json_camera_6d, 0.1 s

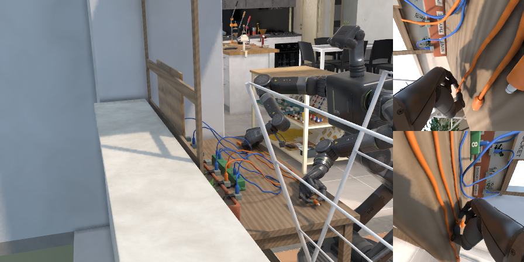R 268 77 2181, -22 46 86, -95 12 -30, 9, tips 18 30 107, 17 64 108, 7 44 65, -10 42 58, -22 41 53. L 418 254 1495, 16 83 -53, 98 -8 17, 2, tips 18 -35 106, 18 -59 108, 6 -46 62, -10 -43 55, -22 -43 50. Base. Camera 685, -4 -96 -27
{"right": {"position": [0.268, 0.077, 2.181], "rotation": [0.245, 0.879, -0.409, -0.945, 0.123, -0.303], "gripper": 0.009, "thumb": [0.018, 0.030, 0.107], "index": [0.017, 0.064, 0.108], "middle": [0.007, 0.044, 0.065], "ring": [-0.010, 0.042, 0.058], "little": [-0.022, 0.041, 0.053]}, "left": {"position": [0.418, 0.254, 1.495], "rotation": [-0.095, 0.551, 0.829, 0.982, -0.084, 0.169], "gripper": 0.002, "thumb": [0.018, -0.035, 0.106], "index": [0.018, -0.059, 0.108], "middle": [0.006, -0.046, 0.062], "ring": [-0.010, -0.043, 0.055], "little": [-0.022, -0.043, 0.050]}, "base": [0.000, 0.000, 0.000]}

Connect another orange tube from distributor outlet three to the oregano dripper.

{"right": {"position": [0.268, 0.079, 2.183], "rotation": [0.245, 0.879, -0.409, -0.945, 0.123, -0.303], "gripper": 0.008, "thumb": [0.018, 0.031, 0.106], "index": [0.017, 0.063, 0.107], "middle": [0.007, 0.044, 0.071], "ring": [-0.010, 0.039, 0.062], "little": [-0.021, 0.040, 0.058]}, "left": {"position": [0.418, 0.254, 1.495], "rotation": [-0.096, 0.551, 0.829, 0.982, -0.084, 0.169], "gripper": 0.000, "thumb": [0.019, -0.045, 0.101], "index": [0.020, -0.048, 0.101], "middle": [0.006, -0.046, 0.062], "ring": [-0.010, -0.043, 0.056], "little": [-0.022, -0.043, 0.050]}, "base": [0.000, 0.000, 0.000]}
